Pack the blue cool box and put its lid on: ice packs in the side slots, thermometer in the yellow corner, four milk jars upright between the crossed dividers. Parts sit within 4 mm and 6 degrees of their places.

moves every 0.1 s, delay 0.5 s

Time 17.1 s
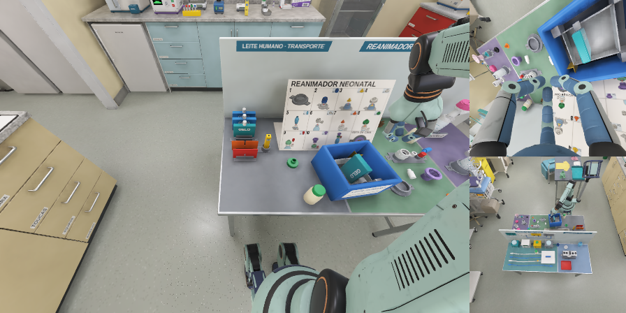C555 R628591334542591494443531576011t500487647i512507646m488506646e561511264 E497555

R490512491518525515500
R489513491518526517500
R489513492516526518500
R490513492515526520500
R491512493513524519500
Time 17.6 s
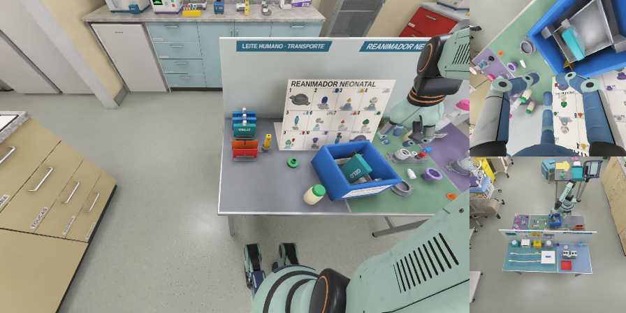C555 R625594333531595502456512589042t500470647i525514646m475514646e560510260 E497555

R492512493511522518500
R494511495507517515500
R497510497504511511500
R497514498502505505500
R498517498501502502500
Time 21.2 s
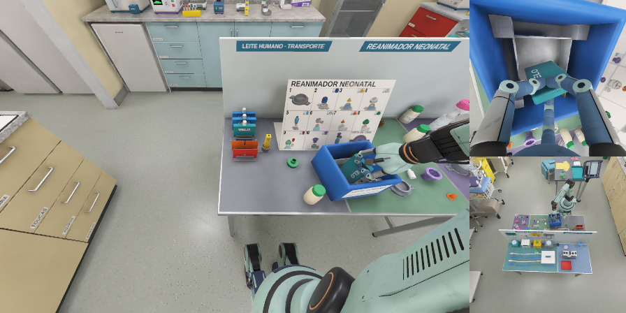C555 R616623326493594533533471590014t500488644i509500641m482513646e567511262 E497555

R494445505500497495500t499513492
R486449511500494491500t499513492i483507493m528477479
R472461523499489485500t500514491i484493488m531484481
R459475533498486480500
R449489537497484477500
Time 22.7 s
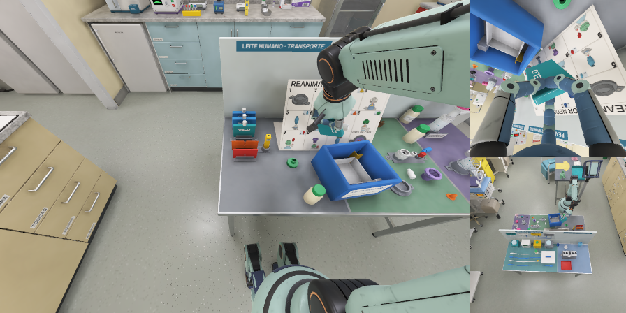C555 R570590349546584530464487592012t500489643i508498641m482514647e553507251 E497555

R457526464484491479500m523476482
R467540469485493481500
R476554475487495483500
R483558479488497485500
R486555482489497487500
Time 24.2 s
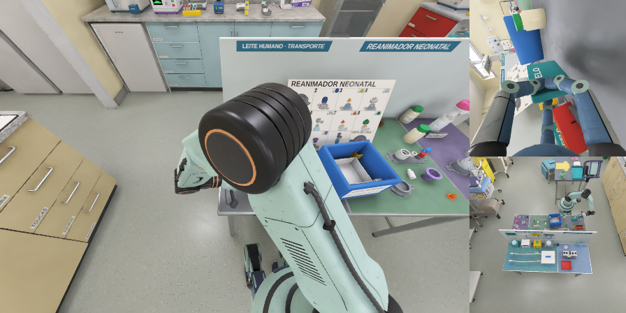C555 R521631319590535526457572554012t500489643i507499640m479511647e507536282 E497555

R499509500
R499507500
R500504500500499500500m526479482
Ri483499490m523477482
hold
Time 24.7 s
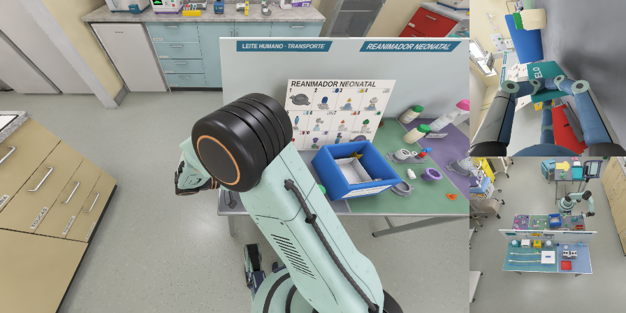C555 R521635320592530524462577551012t500489643i507499640m478511647e503541285 E497555

Rt500515491m523477483
R500501500
R501501498504500501500m522476483
R501502496508500502500
R501502495509500502500i483500491m522475483
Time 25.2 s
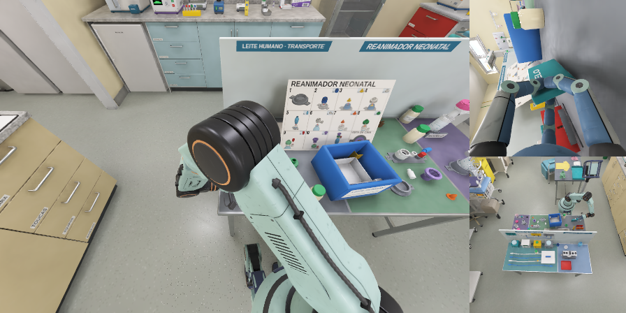C555 R520637320593528524464579550012t500489643i508496640m483514646e501544287 E497555

R501502495508500502500
R501501497505500501500i484499490m522475482
hold
hold
Rt500512493i489497493m520485488
Rt500504498i496500498m507493497
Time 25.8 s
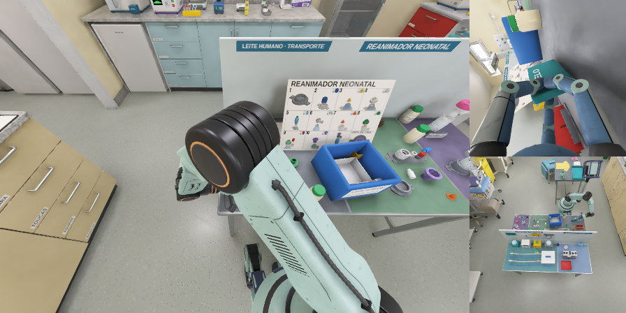C555 R521638318592527527462572558012t500489644i507497640m482513647e500544285 E497555

Rt500499500i501501500m499500500
Rt500497500i503502500m497501500
Rt500496500i503502500m497501499
hold
Rm499500500
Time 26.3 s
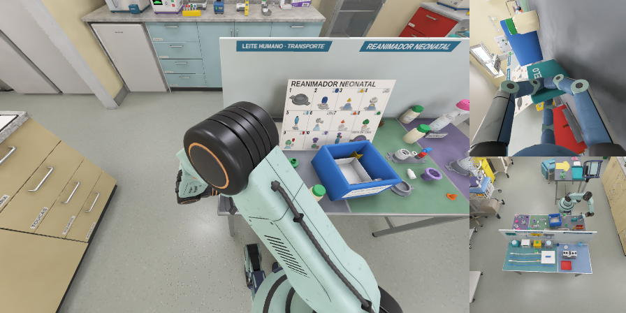C555 R521638318592527528461570560012t500488644i507497640m481513647e500544285 E497555

hold
Rt500491502i510509504m496501500
R500499500t500482502i518515505m491504499
R500497500i517515505m492503500
R499496499t500490501i512511503
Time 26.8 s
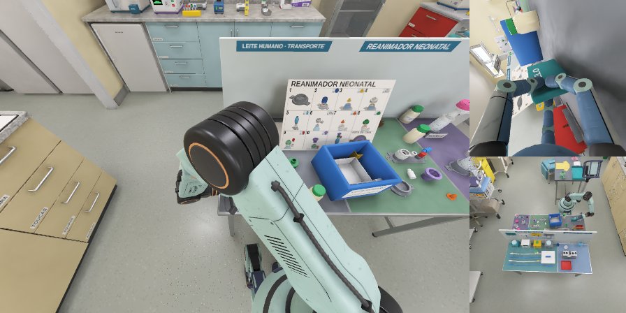C555 R521638318592527528461570560020t500484644i511499640m477515647e500544285 E497555

R499497499t500496501i508508502m498501500
R498497499i506507501
R498496499t500499500i505505500
R496495499i502501500
R495495498i499499500
R491494497i498498500
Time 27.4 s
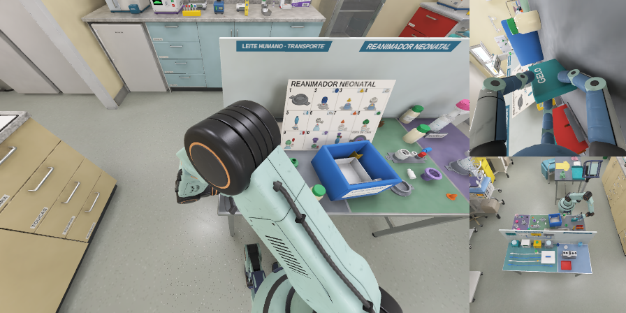C555 R520637318592527528461570560052t500466646i528515646m469518647e501543285 E497555

R488492497
R484490496
R482487494
R482483494
R485480496501501500500
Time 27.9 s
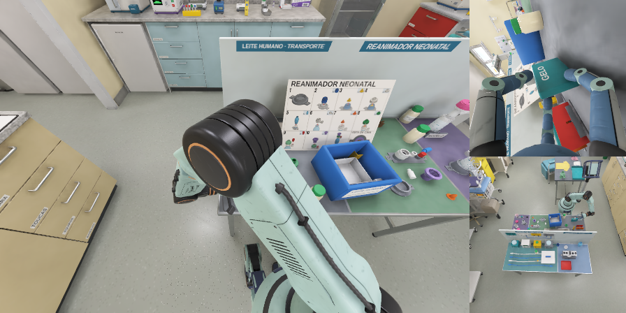C555 R518634317592527528461570560057t500464646i532519647m469518647e501542283 E497555

R494480499502502503500
R502482502505504507500
R507483503510508514500
R508482503514513521500t500506500i495497500m505497500
R510482504516517524500t500502499i497498499m503498499
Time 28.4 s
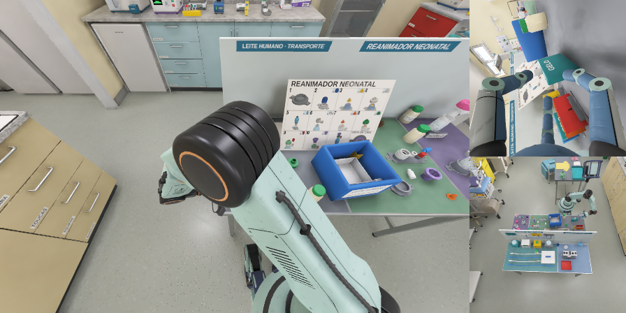C555 R510627314592527528461570560056t500464646i531518647m469518647e500539279 E497555

R511482505517520525500t500509497i488493496m512493496
R512483505516523524500t500504500i496497500m504498500
R513483505514525523500t500502501i498499501m502499501
R514485506512527521500t500501502i499499502m501500502
R515487506510529520500t500503501i497499501m503498501
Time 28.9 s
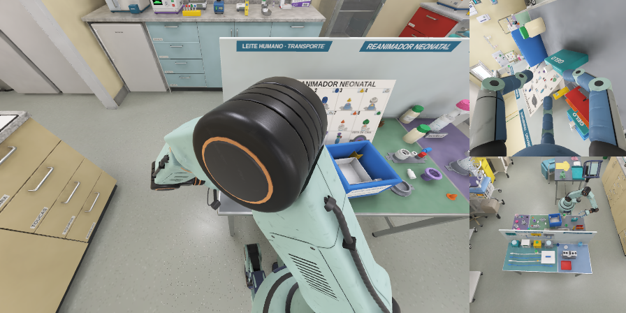C555 R511618315587546520457548577051t500467646i529517647m471517647e514526274 E497555

R515490506508530518500t500502499i497498499m503498499
R516493507506532517500t500511496i486492494m513492494
R517498507504533515500t500501500i499500500m501500500
R518501508502534514500t500504499i495497498m505497498
R517504507499534512500t500496502i506504503m494503503
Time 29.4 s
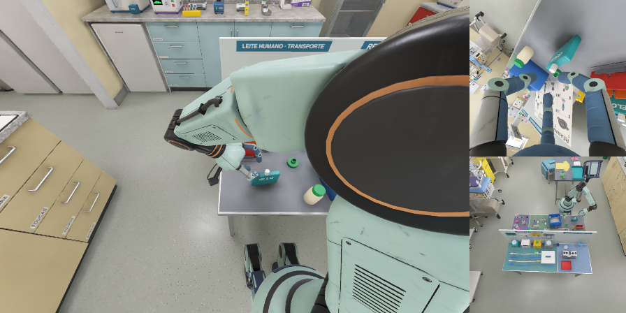C555 R517610318565576500487510599039t500472647i523513647m477514646e534515268 E497555

R516506506497534510500
R513509506496531508500
R510509505495526506500
R507510503496517503500i501500500
R506510501497509501500
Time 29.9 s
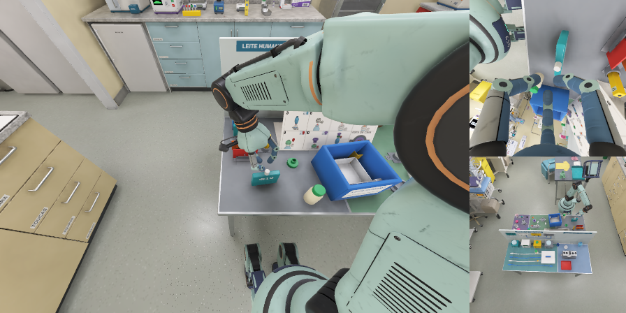C555 R525608321532592476545507589024t500478645i516509644m484510644e544513267 E497555

R503507500
R500502500500501500500
R500500500
hold
R500502500
